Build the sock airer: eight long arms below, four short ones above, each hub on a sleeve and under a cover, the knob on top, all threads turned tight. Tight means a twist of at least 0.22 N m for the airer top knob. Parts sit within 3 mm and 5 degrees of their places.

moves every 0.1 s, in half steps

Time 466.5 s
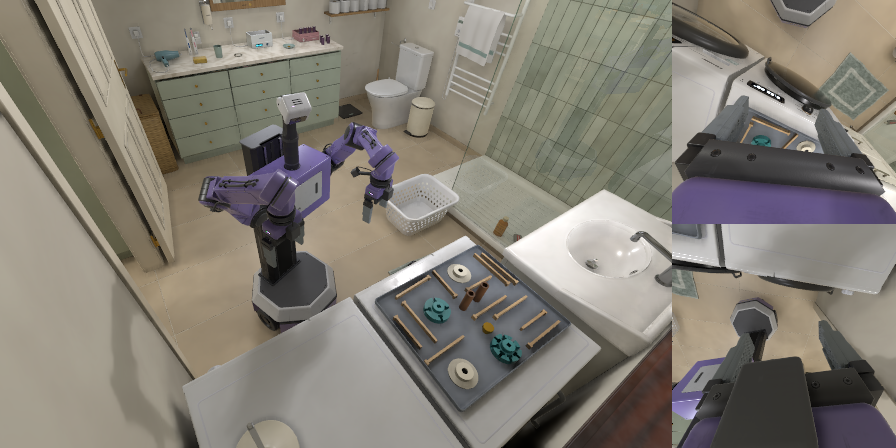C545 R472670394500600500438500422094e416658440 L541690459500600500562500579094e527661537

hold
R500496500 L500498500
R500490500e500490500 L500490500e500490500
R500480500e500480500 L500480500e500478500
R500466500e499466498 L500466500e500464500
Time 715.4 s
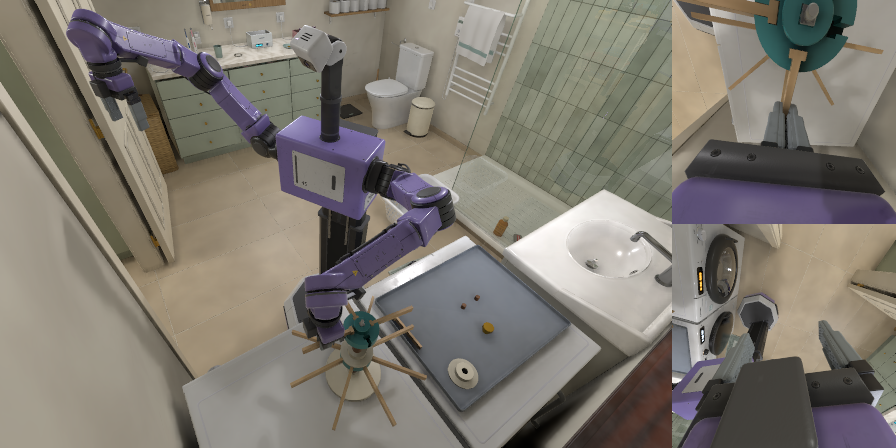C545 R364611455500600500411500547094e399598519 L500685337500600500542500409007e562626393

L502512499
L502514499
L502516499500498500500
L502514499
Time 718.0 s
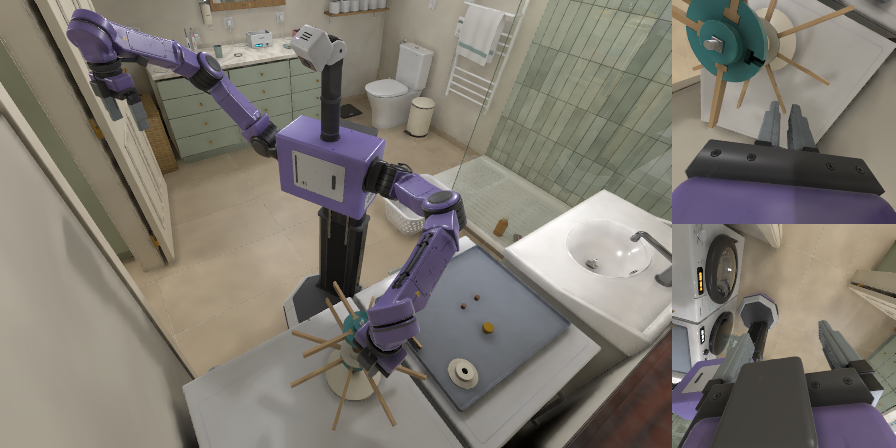C545 R365611455500600500411500547094e399598519 L528681320491600503571509430016e571629393

L652556455506438512500
L651566471507436514500
L648572488508434516500
L644582510510432515500
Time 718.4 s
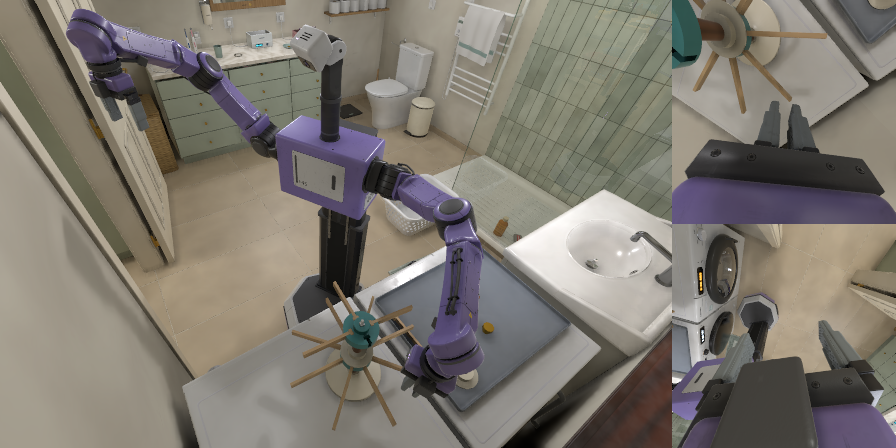C545 R364611455500600500411500547094e399598519 L551690314482598503589517459016e580635394

L634588535511432517500e610548550
L618592561512434519500
L600594586513436521500
L578594611514440520500
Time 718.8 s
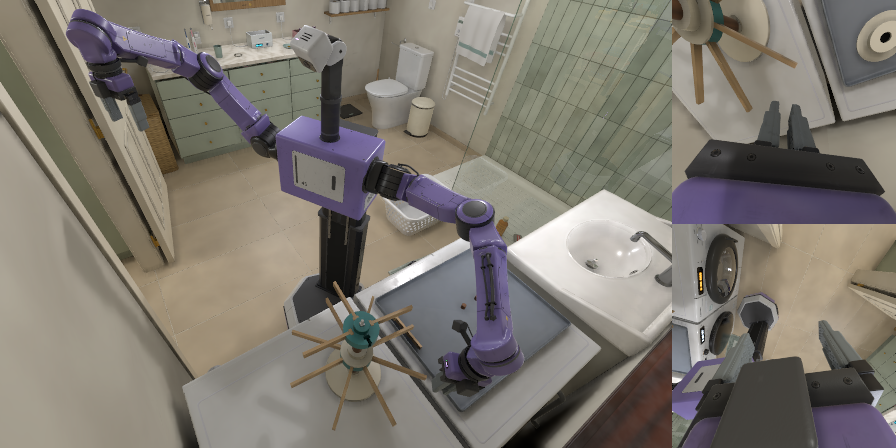C545 R365611455500600500411500547094e399598519 L571704321472596500596528494016e598643404

L555592627514446520500
L532588639513454521500e602648644
L513582646513460521500e575654653
L502576651512464519500e549642655
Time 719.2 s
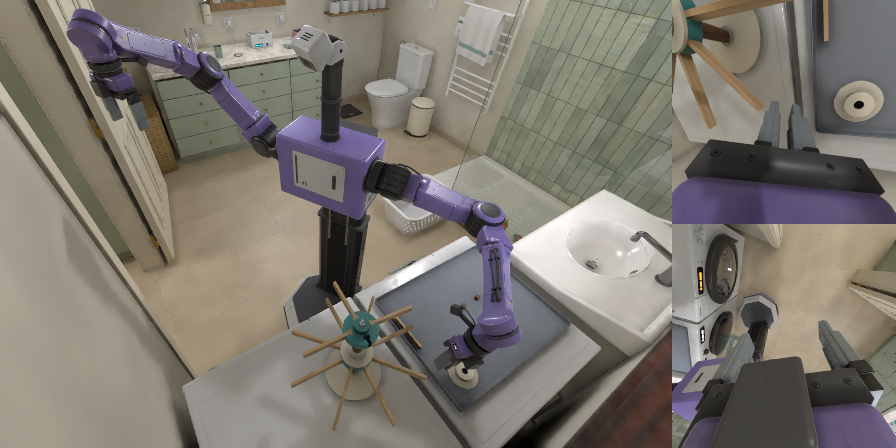C545 R365611455500600500412500547094e399598519 L579718342462592498590538522016e616664425

L495570655513468518500e528620658
L487566657513472516500e513598659
L478564657513476516500e499578657
L469562648512482514500
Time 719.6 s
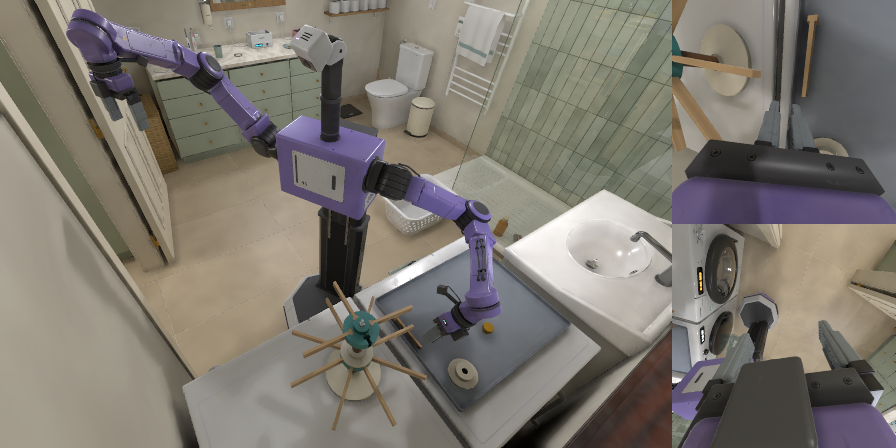C545 R365611455500600500412500547094e399598519 L577730365454589497581544539016e620681449

L466558632509486513500
L466552605508490512500e491512597
L471544571e497496560
L480532541504498504500
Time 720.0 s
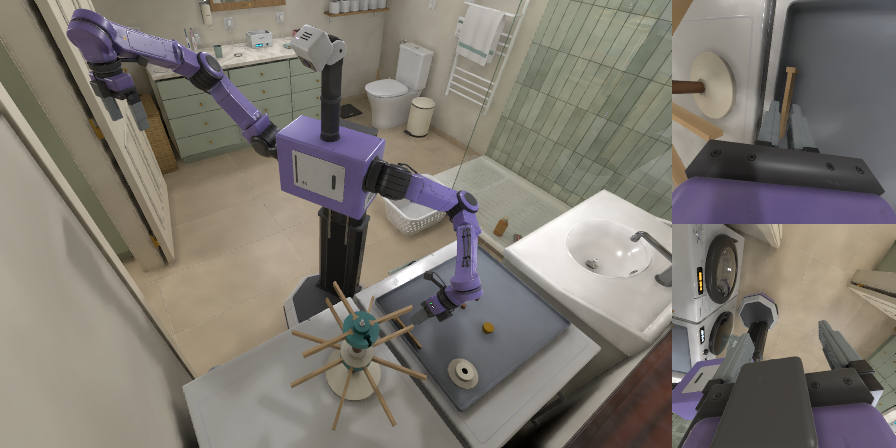C545 R364611455500600500411500547094e399598519 L572738383448586496575547546016e618686467

hold
hold
hold
hold
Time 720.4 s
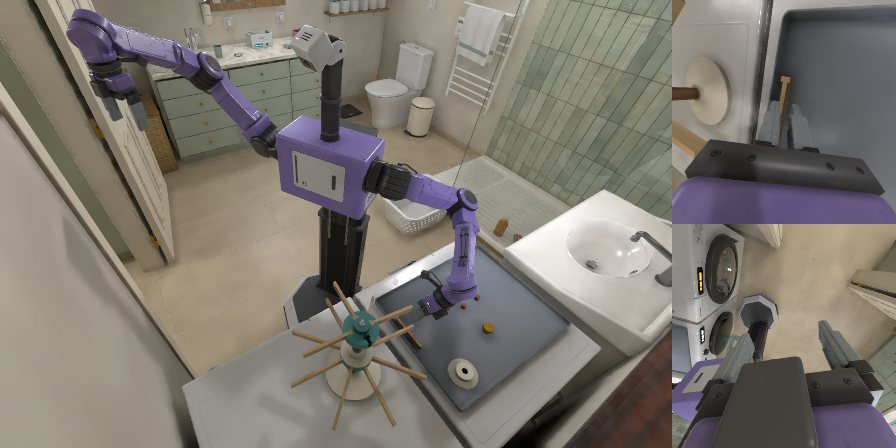C545 R365611455500600500411500547094e399598519 L570740386448585497574547547016e618685468

hold
L496510497
L493522495e505492488
L487530493e507488479
L487532491502500499500e509486478
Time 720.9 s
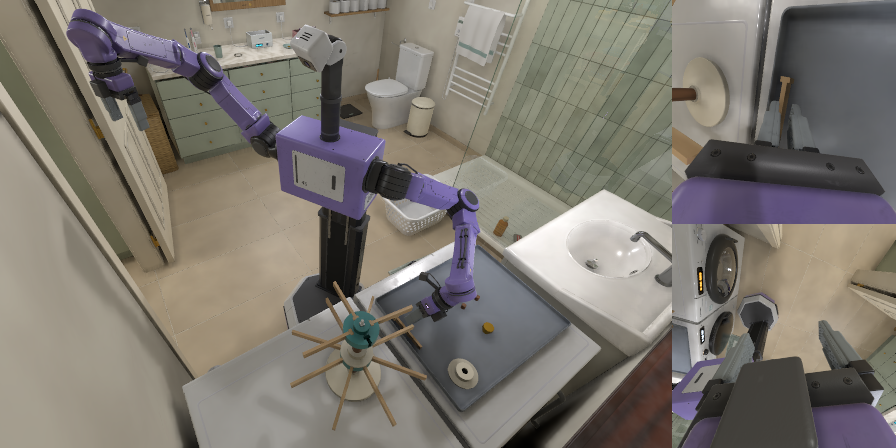C545 R365611455500600500411500547094e399598519 L570743385448585498575547547016e619684467

L487530491
L489528492
L490522494
L493516495
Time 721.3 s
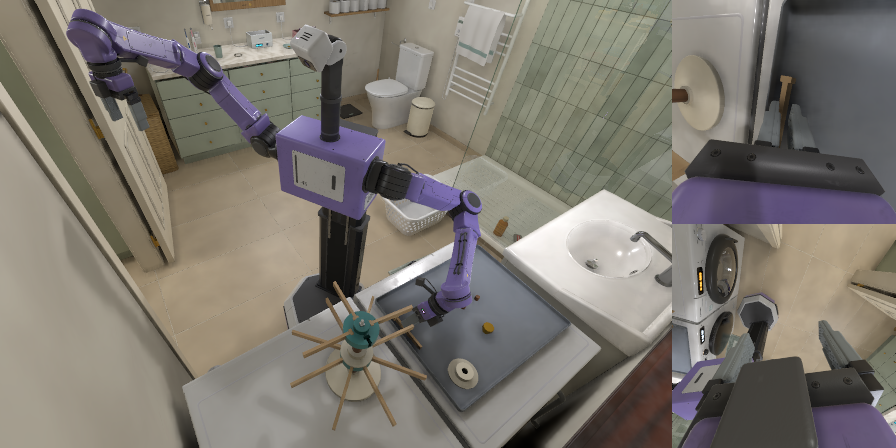C545 R365611455500600500411500547094e399598519 L568747384448585498575547547016e619684464

L495510498
hold
hold
hold
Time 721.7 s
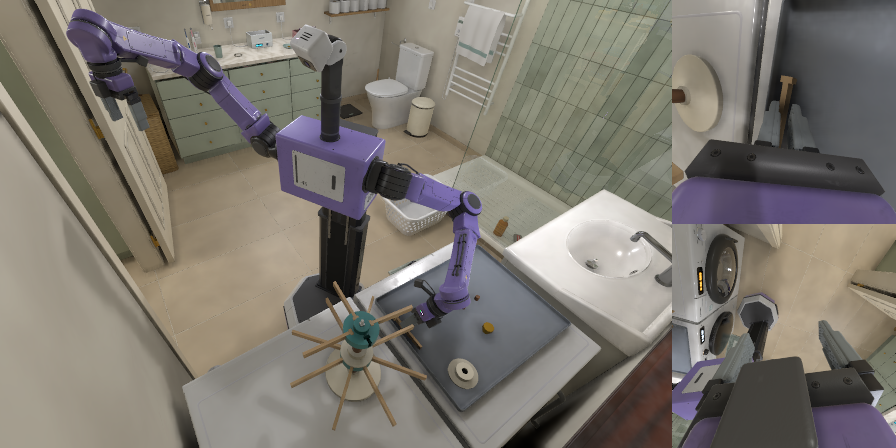C545 R365611455500600500411500547094e399598519 L567749383448585498575547547016e619684463

L500500500500500500484
hold
hold
hold
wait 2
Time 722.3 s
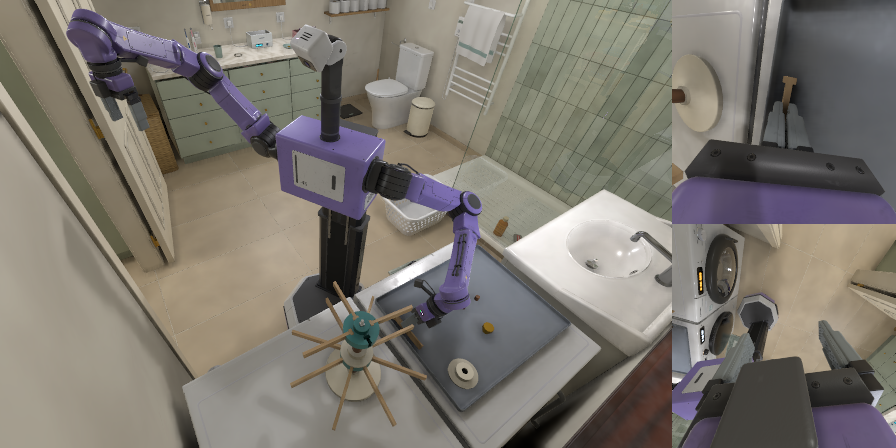C545 R365611455500600500411500547094e399598519 L567749383448585498575547547007e619684463

L506488504
L513474507
L522450513
L529428517499500498500e505478531
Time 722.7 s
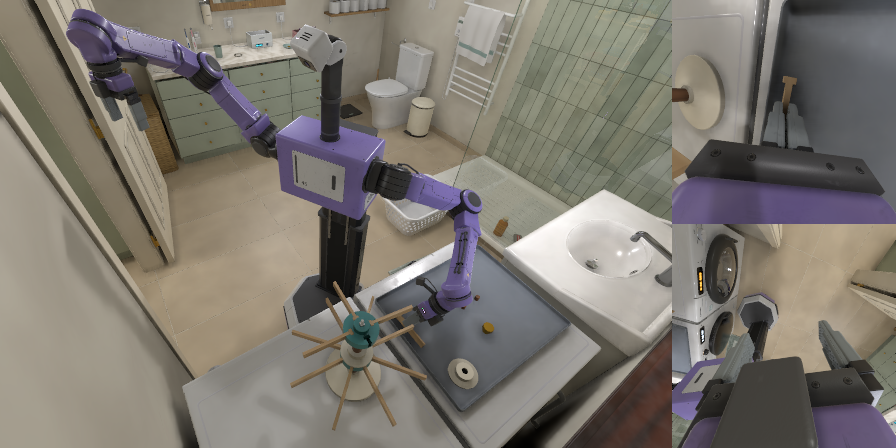C545 R365611455500600500411500547094e399598519 L569745384448585498575547548007e620682465

L536398509498502496500e507472528
L536376495495502494500e511464512
L532356475495504489500e516456487
L526346458494504488500e519450461
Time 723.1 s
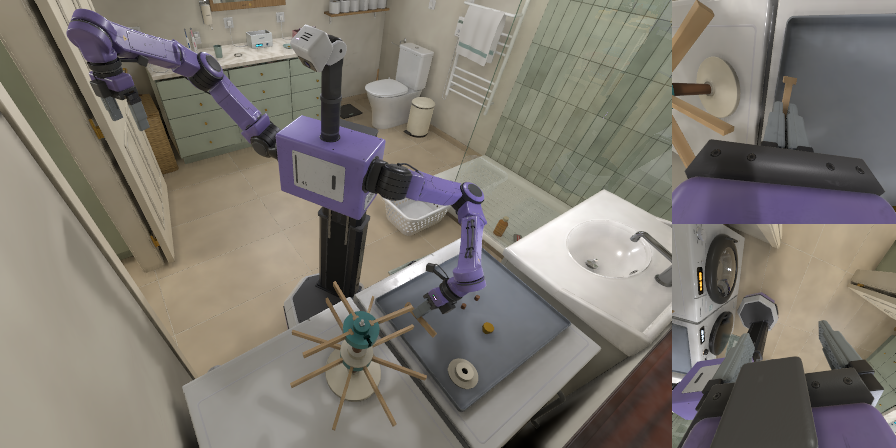C545 R365611455500600500411500547094e399598519 L574728384451587496576546546007e621677468

L518342442493504486500e519444435
L508342431492504484500e516442416
L499344422493504481500e510438396
L488344414495504480500e502438380
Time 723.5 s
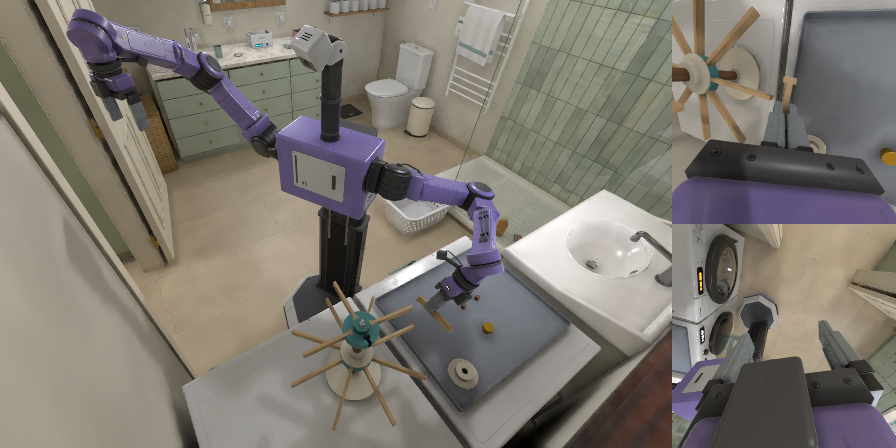C545 R365611455500600500411500547094e399598519 L577704375458591494581540543007e624669457

L478350408496504479500
L467354404498504479500
L453364398500502478500
L439374396503502479500
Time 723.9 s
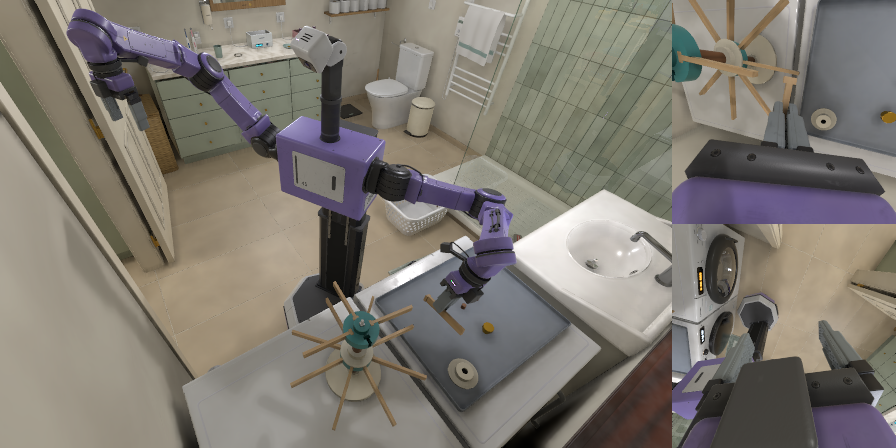C545 R365611455500600500411500546094e399599518 L573681360469595494586531541007e621659436

L422390394507502479500
L407408395512500478500
L394434401516500478500
L382462409521500480500
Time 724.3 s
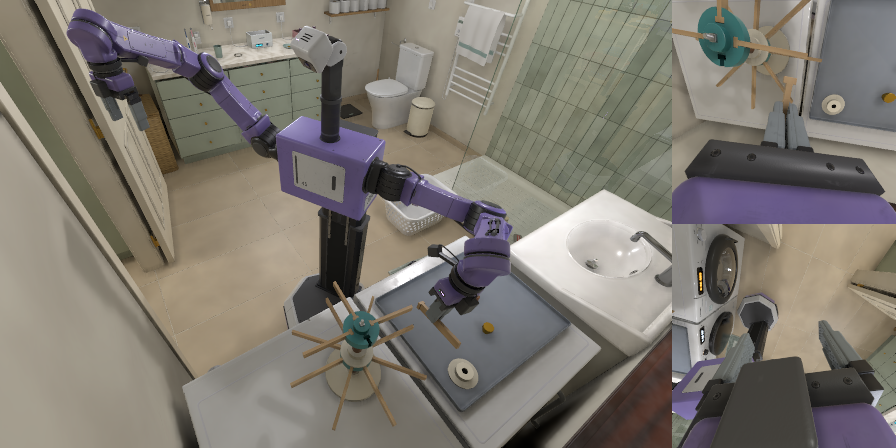C545 R365611455500600500411500547094e399599518 L560666344479598500589519542007e606650410

L374494423525500483500e362434395
L369520436529500486500e355438412
L379544451527498491500e369456432
L395558466524498495500e387484449
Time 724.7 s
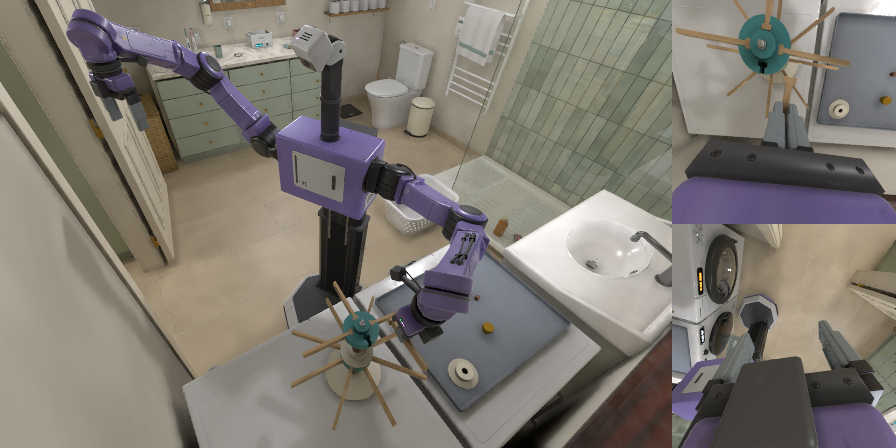C545 R364611455500600500412500547094e399598519 L541667333487598516590505543007e584641395

L427560479516498496500
L453552488511500499500
L479534493
hold
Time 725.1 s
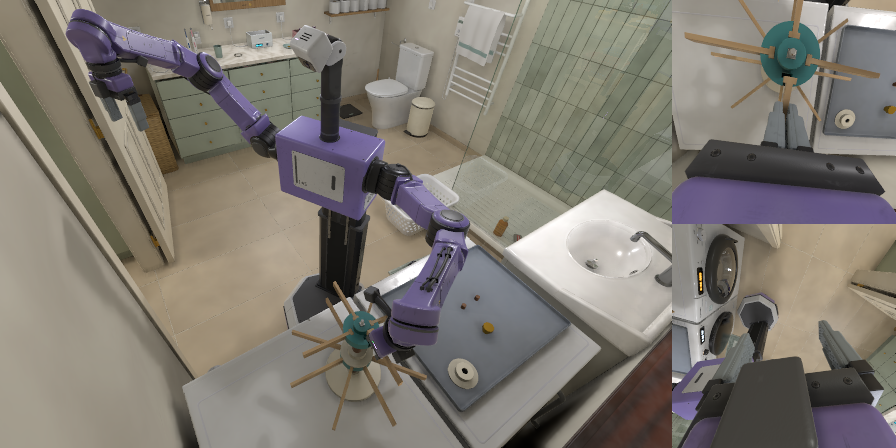C545 R364611455500600500411500547094e399598519 L531675330489597523590500543007e574641391

hold
L498502501
hold
hold
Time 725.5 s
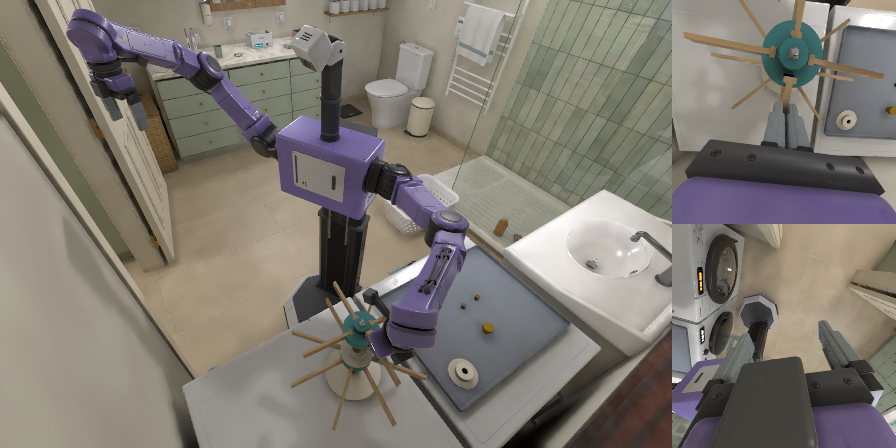C545 R364611455500600500411500547094e399598519 L531676330488597523590500543007e574642391

hold
hold
L498504505501498497500
L496510509500498496500
L496516509502500495500
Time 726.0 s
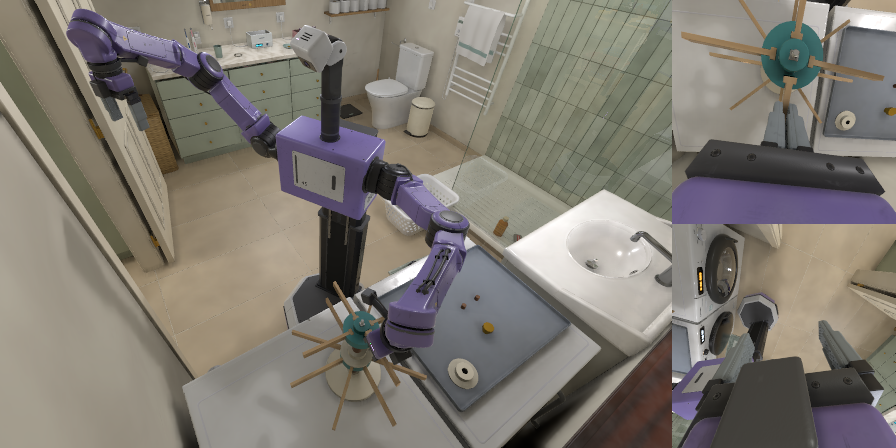C545 R365611455500600500411500547094e399598519 L530677331490597523590499544007e574642391

L497518508
L498518505501500497500
L499516503
L500514500
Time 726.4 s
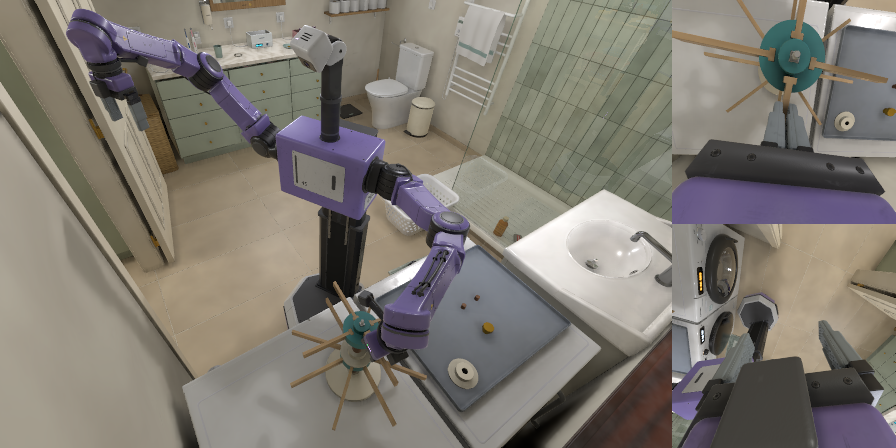C545 R365611455500600500411500547094e399598519 L530680332491597524590497544007e575643391

L500512500
L500510500
L500508500
hold
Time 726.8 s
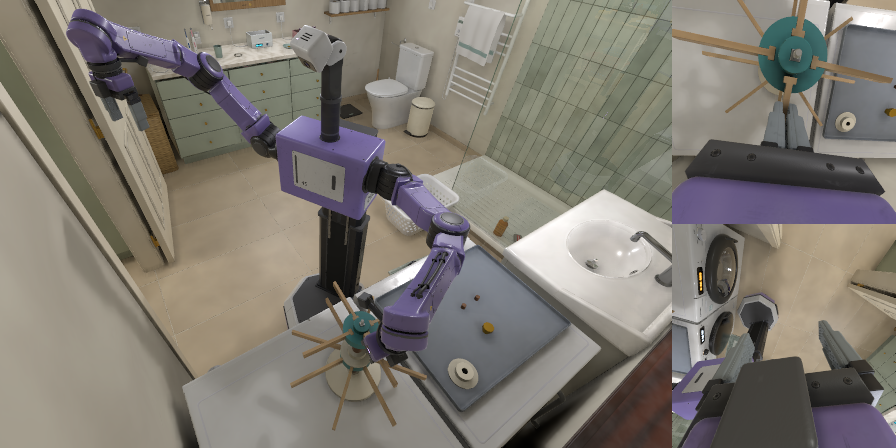C545 R365611455500600500411500547094e399598519 L530682332491597524590497544007e575643391

hold
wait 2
L501504502
L501508502
L501512502
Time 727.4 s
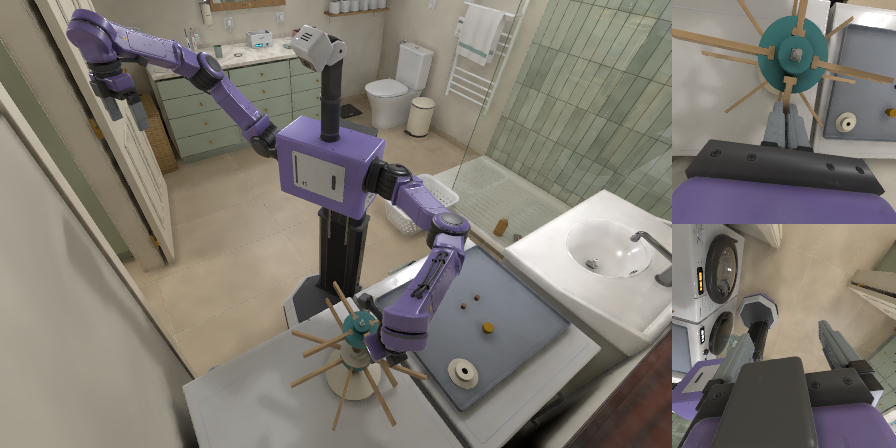C545 R364611455500600500411500547094e399598519 L530682332491597524590497544007e576644391

L501516502500498500500
L500516500
L500514500
hold
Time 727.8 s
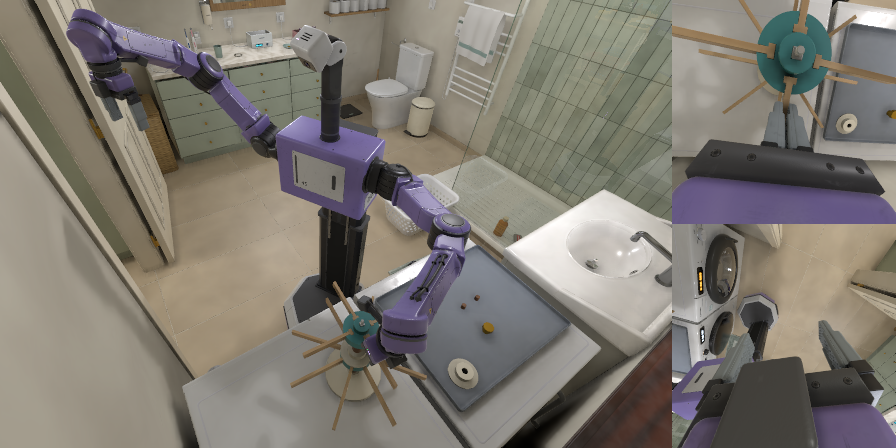C545 R365611455500600500411500547094e399598519 L530685332491597524589497545007e576645391

hold
L500502500
hold
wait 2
L501500502500500500515
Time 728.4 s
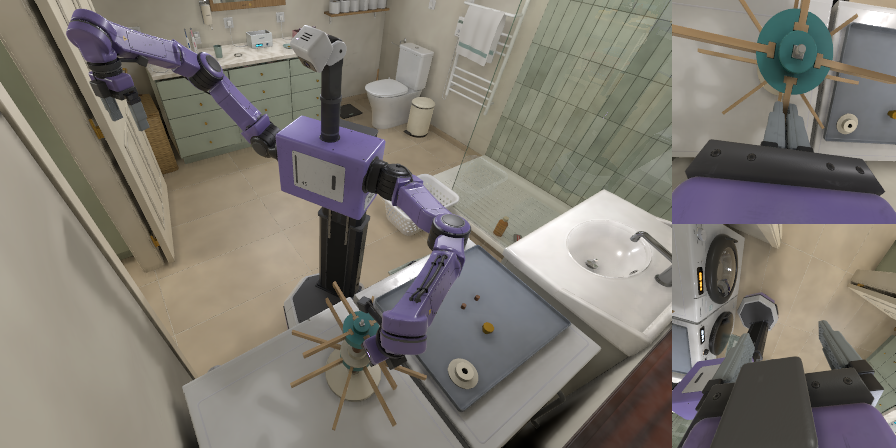C545 R365611455500600500411500547094e399598519 L530685332491597524589497545007e577645391

hold
hold
hold
L500496500
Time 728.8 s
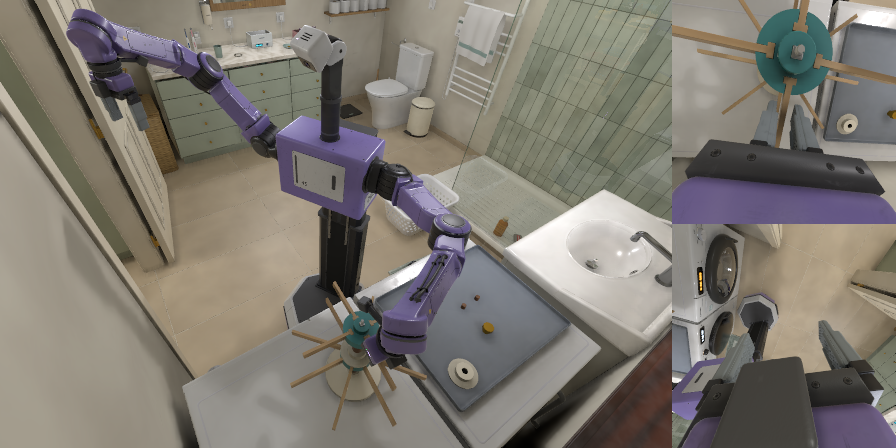C545 R365611455500600500411500547094e399598519 L530685332491597524589497545022e577645391

L500486500
L500474500e495494498
L501458502e493488499
L506450504501500502540
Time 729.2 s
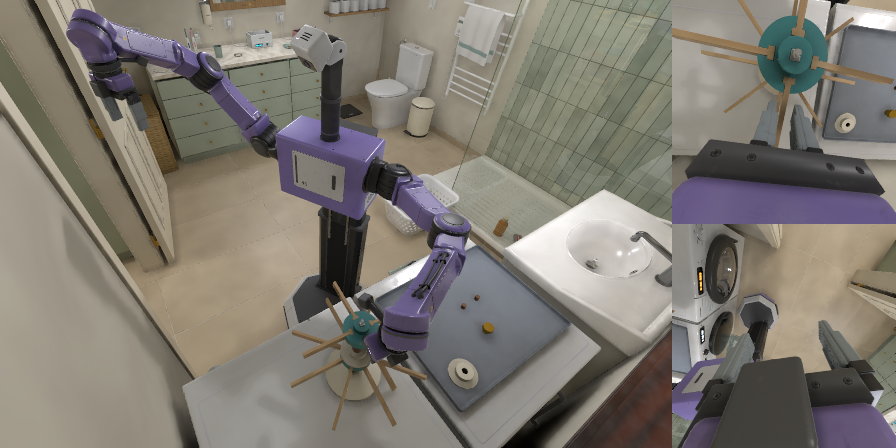C545 R365611455500600500411500547094e399598519 L530681332491597524589497545022e576644391

L521448510506498504540
L541456520513496507540
L571472534522488512500
L599492544527480518500
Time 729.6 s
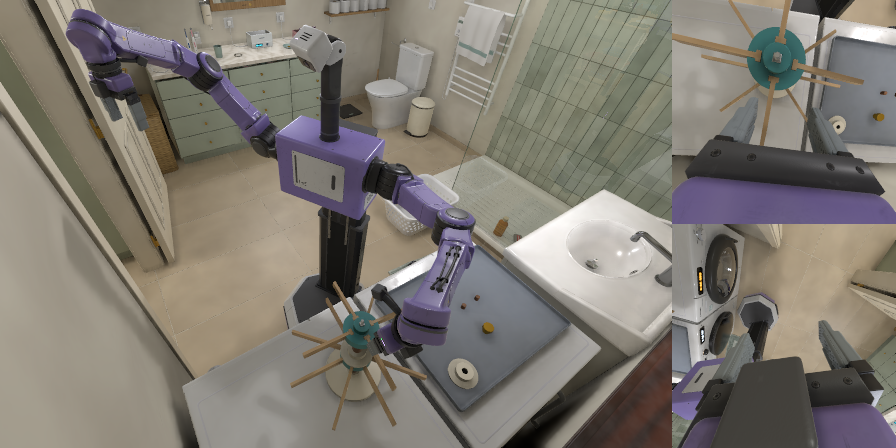C545 R364611455500600500411500547094e399598519 L537675335486594530588498548070e579641392

L624518550530470520500
L635540550529464521500
L640560546527458522500
L637574541523452520500
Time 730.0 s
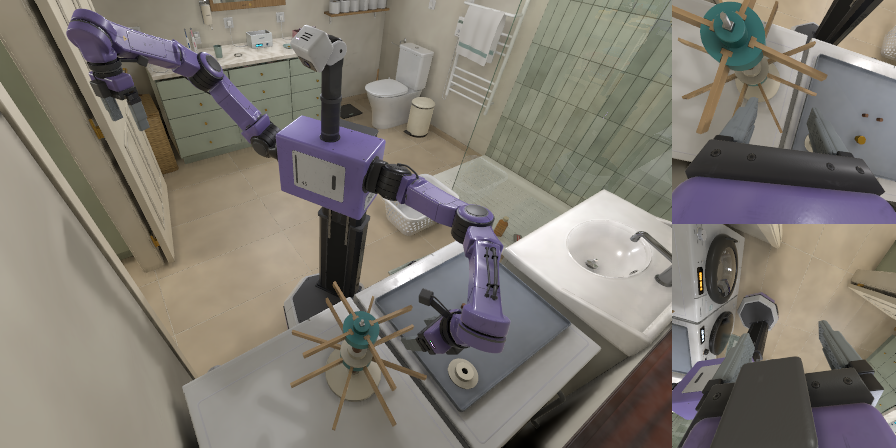C545 R365611455500600500411500547094e399598519 L558681342469587539577500564070e594645400

L632588534518448518500
L626598528514444515500
L622608524509442513500
L618614517507442510500
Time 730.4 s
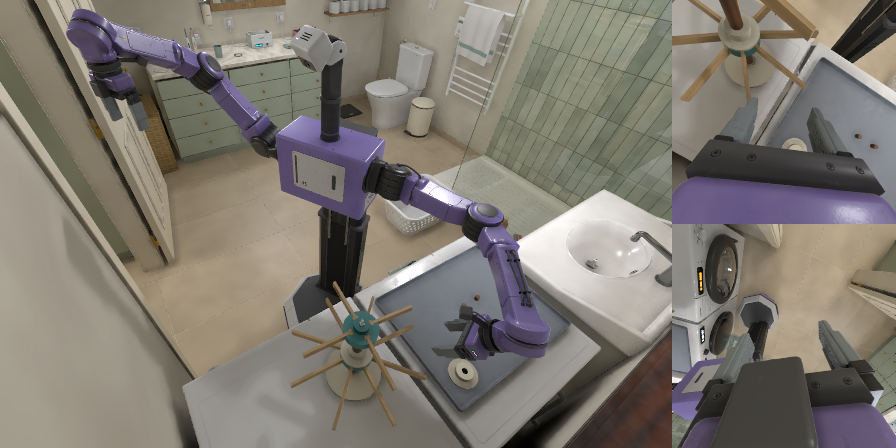C545 R365611455500600500411500547094e399598519 L577696347450580533555500583070e607652411

L614622512504440507500
L609626508503440505500
L603632504499440503500
L596636499497444499500
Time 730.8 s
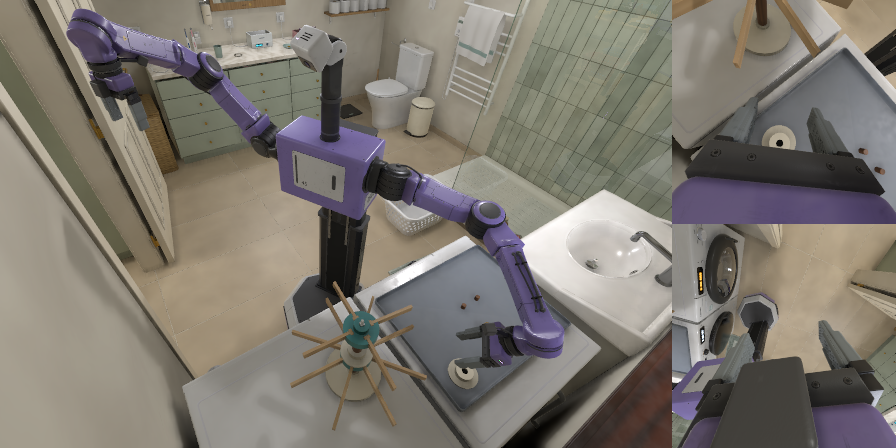C545 R365611455500600500411500547094e399598519 L593716348439578517526499597070e613658419

L581630497496450497500
L565618496498460496500
L543594496498472496500
L525568496
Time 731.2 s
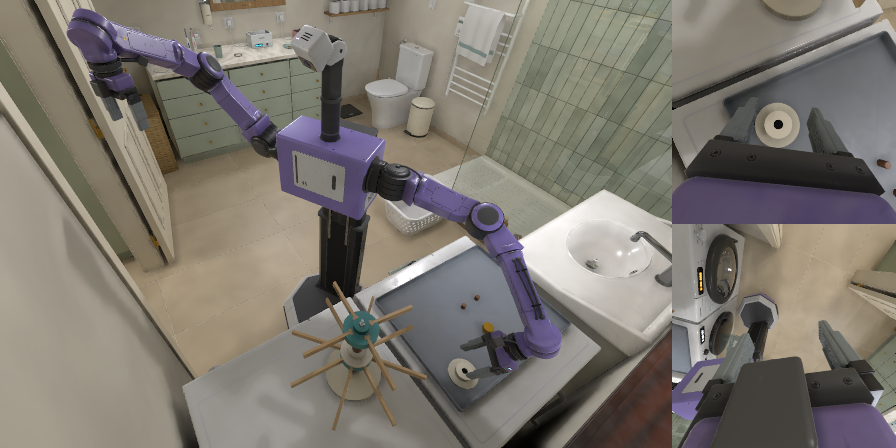C545 R365611455500600500411500547094e399598519 L603733347438578504505499600070e614660420

L513540498498492496500
hold
hold
L500502500
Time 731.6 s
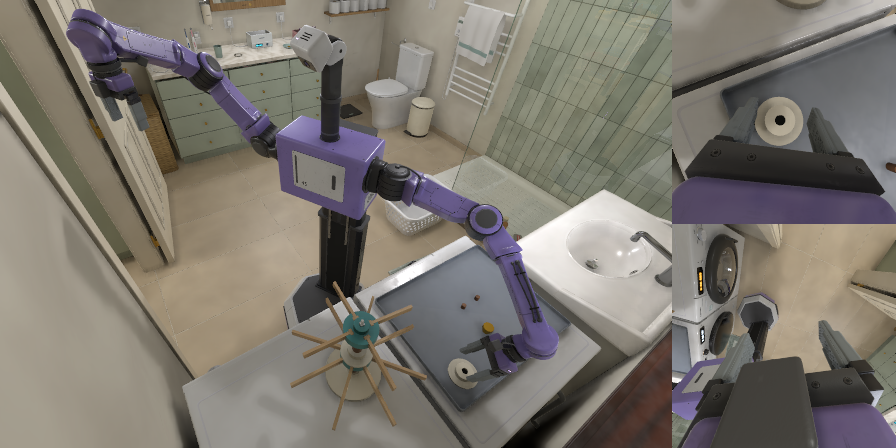C545 R365611455500600500411500547094e399598519 L604737347439579502503500600070e613660419

hold
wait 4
L497498499
hold
hold
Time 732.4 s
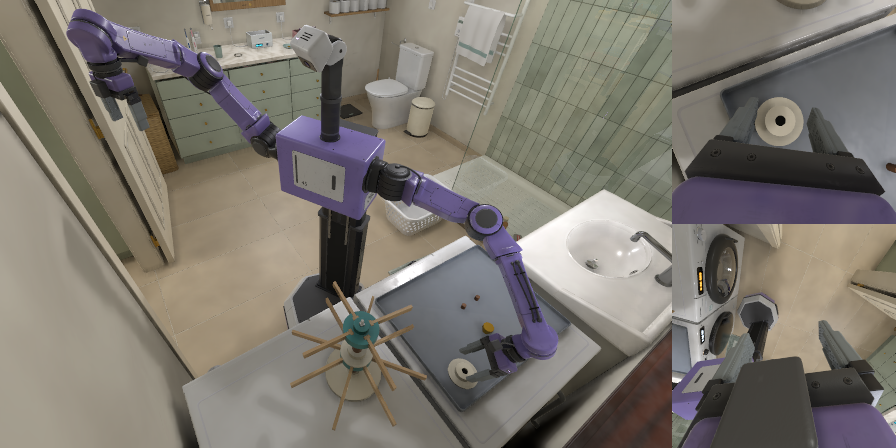C545 R365611455500600500411500547094e399598519 L604737347439579502503500600070e613660419

hold
hold
L500512500
L503526501
L503546501
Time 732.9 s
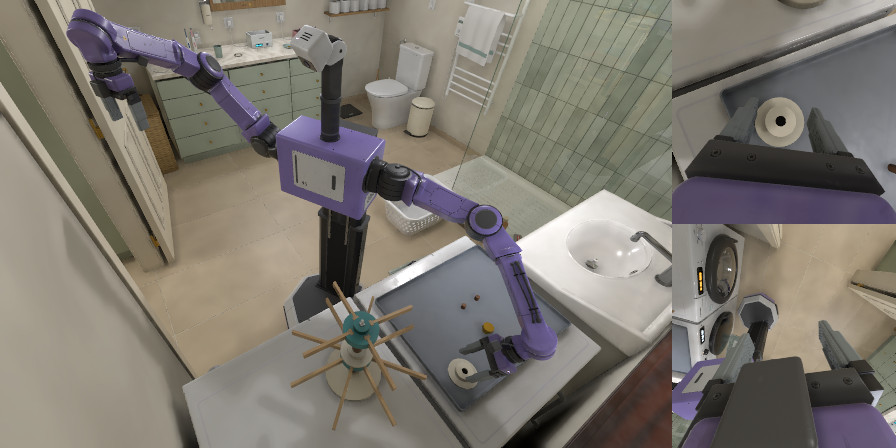C545 R365611455500600500411500547094e399598519 L604738347439579502503500600070e613660418

L503556501
L502554499
L500544500
L500530500
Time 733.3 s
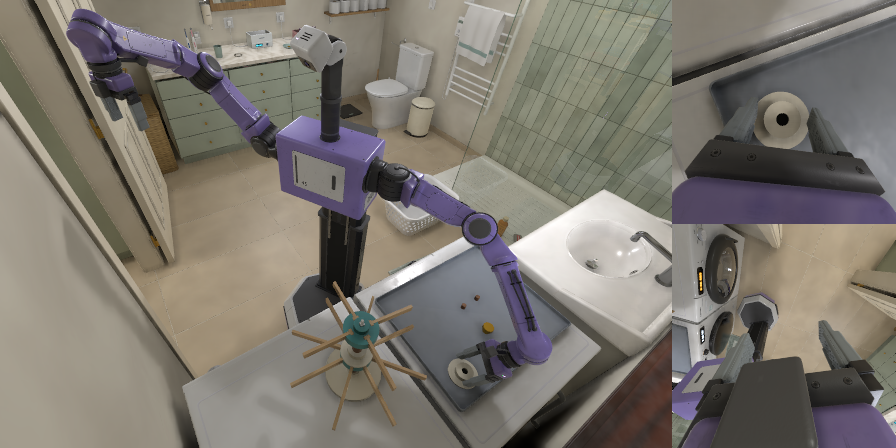C545 R365611455500600500411500547094e399598519 L604746347438579502503500600070e609662413

L500516500500500500500
hold
L500502500500500500471
hold
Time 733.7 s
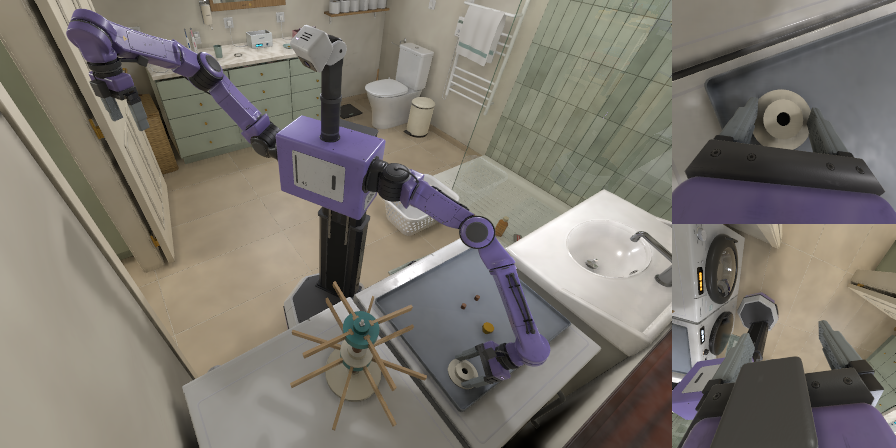C545 R365611455500600500411500547094e399598519 L604748347438579502503500600068e607663412

hold
hold
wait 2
L500488500
L500474500
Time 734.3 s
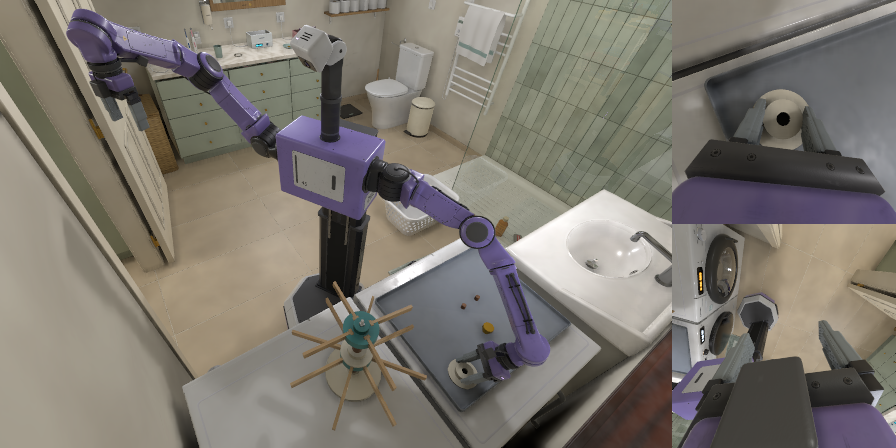C545 R365611455500600500411500547094e399598519 L604748347439579502503500600050e608663412

L500450500
L499432503
L496424500501502502500
L488426495501508502500
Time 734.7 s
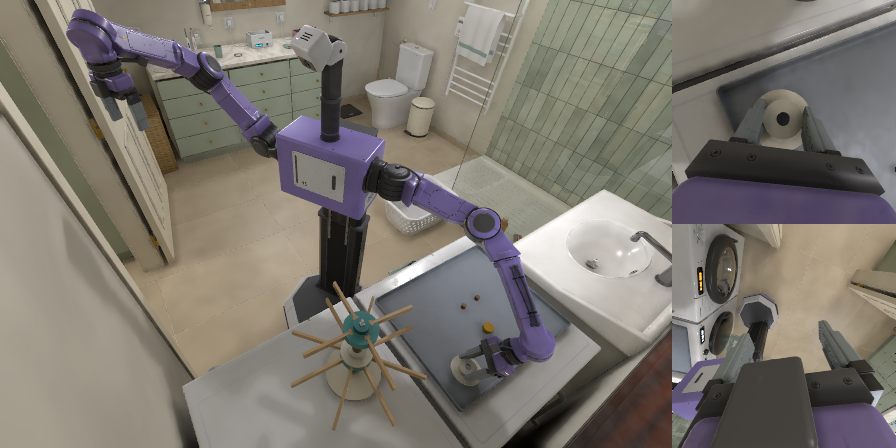C545 R365611455500600500411500547094e399598519 L604739347439579502503500600050e612660417

L470426484501520502500
L447420475501532502500
L424410465501542502500
L407400462501546502500
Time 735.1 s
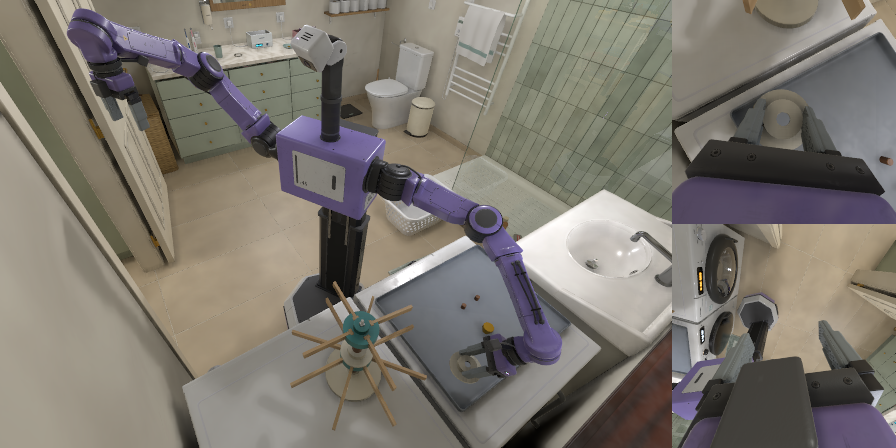C545 R365611455500600500411500547094e399598519 L598727344439578511517500599050e611658415

L396392463501548502500
L389388466501546502500e451476444
L389386471500540500500e451470451
L386386475500536500500e450468454
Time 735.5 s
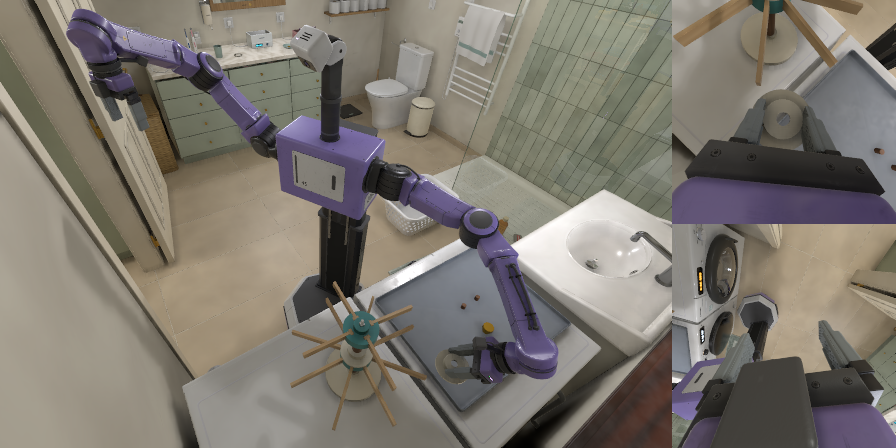C545 R364611455500600500411500547094e399598519 L581710338443578525540500592050e603654406

L386384479500530500500
L386382483500526500500
L387380490500520500500
L387380494500516500500
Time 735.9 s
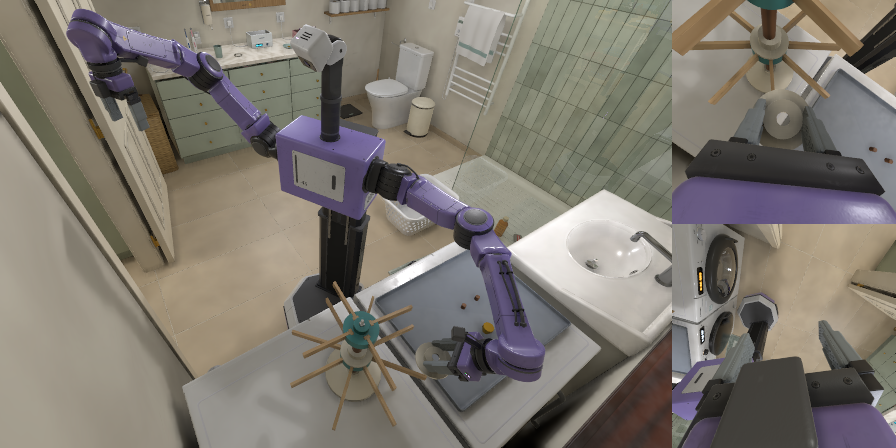C545 R365611455500600500411500547094e399598519 L564692335447578533553500584050e595648401

L386382501
L386386506
L395400513e474466493
L406420518499498498500
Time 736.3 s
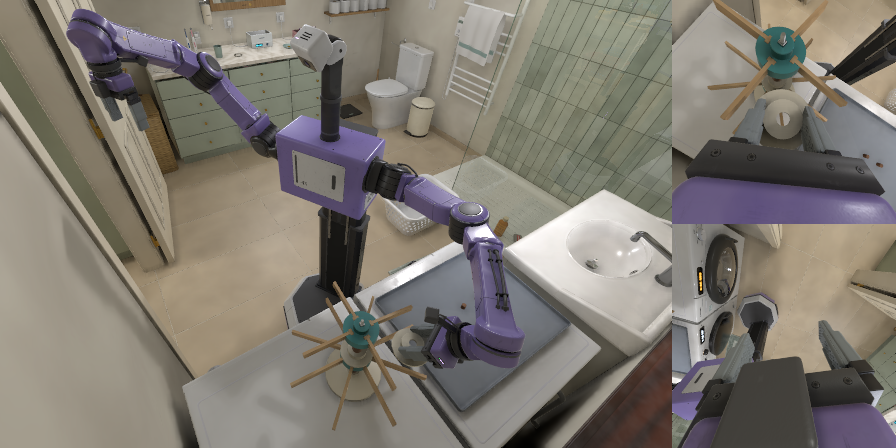C545 R364611455500600500411500547094e399598519 L546674335449578536557500582050e589640398

L427448519
L448470517
L471488513
hold
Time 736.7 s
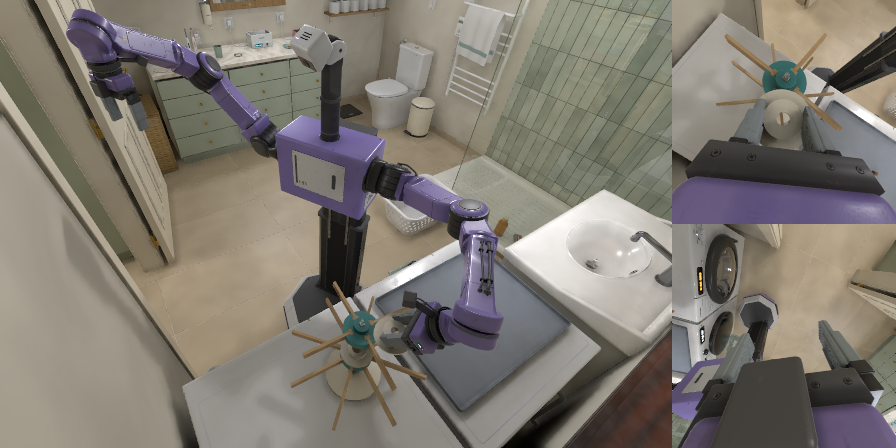C545 R364611455500600500411500547094e399598519 L536668338450579535556499583050e589638398

L495498503
hold
hold
L488500508
L477500516
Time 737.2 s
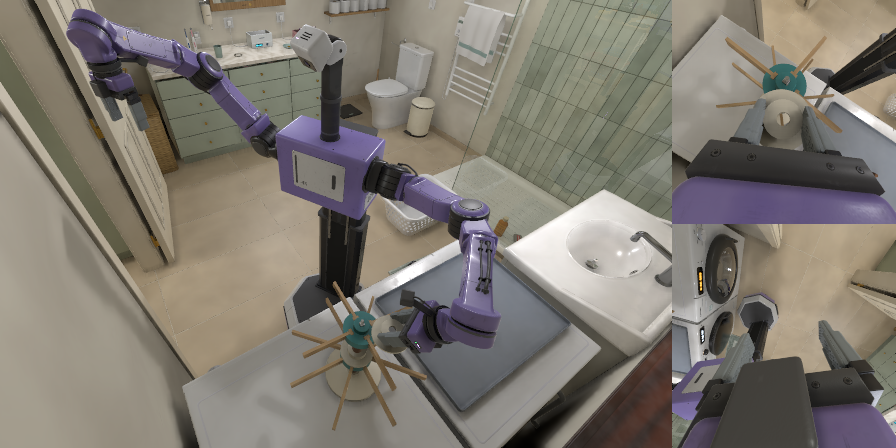C545 R365611455500600500411500547094e399598519 L535668339449579535556500583050e589638398

L455500530498500501500
L438500542
L430500549
L432502548
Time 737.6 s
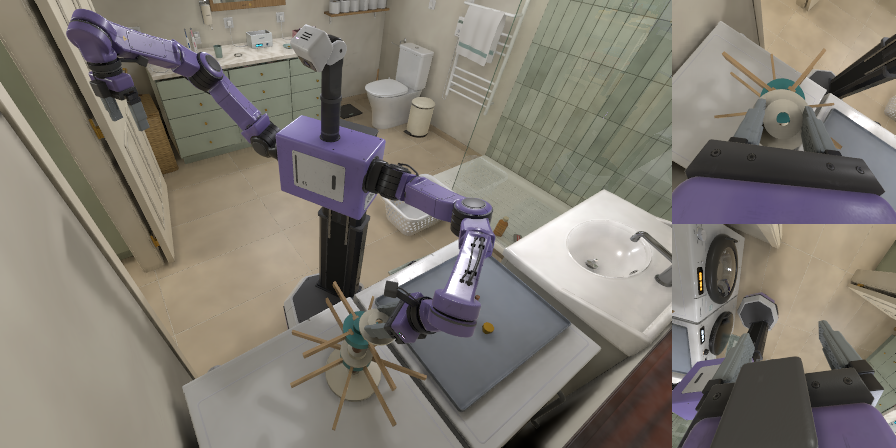C545 R365611455500600500411500547094e399598519 L527668344449579534556500583050e591638400

L446510536
L467520523
L483528511
L494530505
